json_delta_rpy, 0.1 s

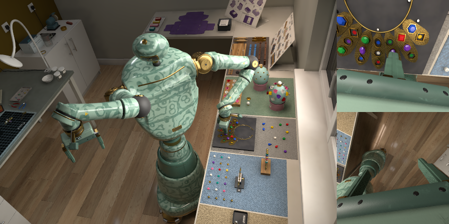R 362 -448 585, 0 0 -100, 0 -100 0, 110. L 162 302 46, 0 0 -100, 66 -75 0, 0. Base. Camera 1184 -343 1397, -70 21 -68, 43 89 -16

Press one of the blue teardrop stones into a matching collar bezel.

{"left": {"position": {"x": 7.7, "y": 5.7, "z": 3.5}, "rotation": {"roll": 0.0, "pitch": 0.0, "yaw": 1.0}, "grip": 0.24}}
